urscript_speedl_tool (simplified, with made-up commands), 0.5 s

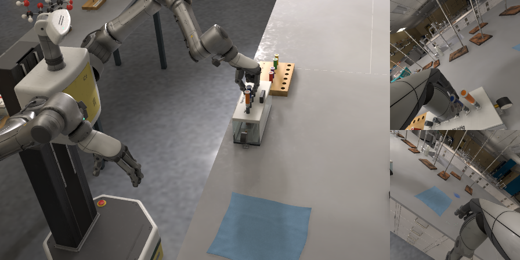R -291 881 971, 0 100 0, 96 0 -29, 104, tips 9 -10 133, 25 112 135, 7 113 135, -11 113 131. L 102 993 1481, 0 100 -1, -99 1 11, 1, tips 17 -38 133, 18 -62 135, 7 -48 68, -11 -46 60. Base. Camera 1184, -6 61 79, 100 9 0

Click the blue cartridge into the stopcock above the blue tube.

right: speedl(in_tool([0.002, 0.000, -0.001, 0.00, 0.00, 0.00]), a=5)
right: rq_move(0)
right: set_thumb([0.000, 0.000, 0.000])
right: set_index([0.000, 0.000, 0.000])
right: set_middle([0.000, 0.000, 0.000])
right: set_ring([0.000, 0.000, 0.000])
left: speedl(in_tool([-0.003, 0.000, -0.008, 0.00, 0.00, 0.43]), a=5)
left: rq_move(255)
left: set_thumb([0.000, 0.000, 0.000])
left: set_index([0.000, 0.000, 0.000])
left: set_middle([0.000, 0.000, 0.000])
left: set_ring([0.000, 0.000, 0.000])
set_base([0.000, 0.000, 0.000])
